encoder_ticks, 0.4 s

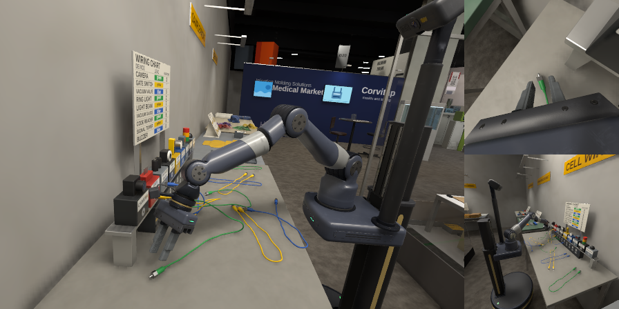R joints -29 67 44 16 42 -33, 682 389 62, 32 39 -87, 79 -62 1, 30. Torso joints 530. Base. Camera 529 899 474, -2 -97 -26, -100 0 9
1722,2812,2544,2235,2527,1674,30,530,0,0,2048

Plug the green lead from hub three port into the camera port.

1726,2839,2559,2279,2503,1590,23,530,0,0,2048
